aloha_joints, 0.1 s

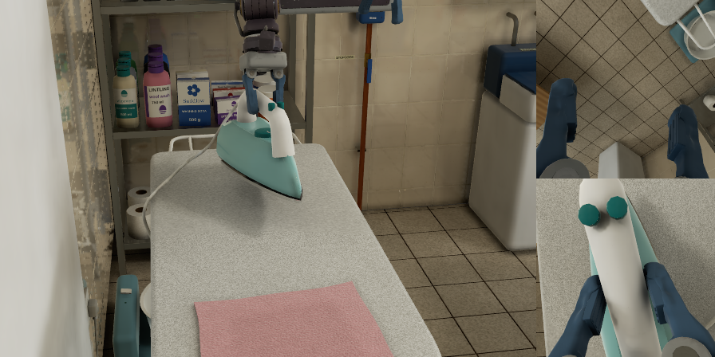R joints 127 7 10 75 13 -25 156, 574 -237 1067, 44 -1 -90, 20 -97 11, 28. L joints 144 3 55 92 48 -54 127, 370 22 1177, -2 -9 -100, -85 -53 6, 72. Torso joints 567. Base. Camera 1763 -407 1483, -90 13 -42, 15 99 0
[2.518, 0.045, 0.955, 1.601, 0.834, -0.946, 2.216, 1.00, 2.214, 0.125, 0.167, 1.314, 0.220, -0.431, 2.721, 0.39, 0.567, 0.000, 0.000, 0.000]

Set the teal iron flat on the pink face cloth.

[2.516, 0.039, 0.949, 1.589, 0.833, -0.949, 2.210, 1.00, 2.218, 0.124, 0.166, 1.304, 0.220, -0.437, 2.720, 0.00, 0.567, 0.010, 0.000, 0.000]
